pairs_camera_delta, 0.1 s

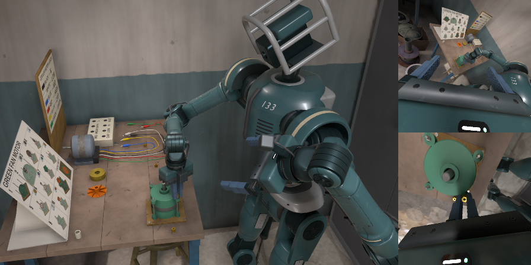R -77 214 1332, 0 87 50, 78 -31 54, 11. L 87 64 811, -65 4 76, 49 -74 46, 110. Base. Camera 973, 0 -86 -51

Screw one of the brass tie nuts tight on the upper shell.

R: position x=-1 y=+0 z=+1 rotation rx=+0.0 ry=-5.6 rz=-3.3 grip=+10 | L: position x=+0 y=+0 z=+0 | base forward=+0 left=+0 turn_left=+0.0
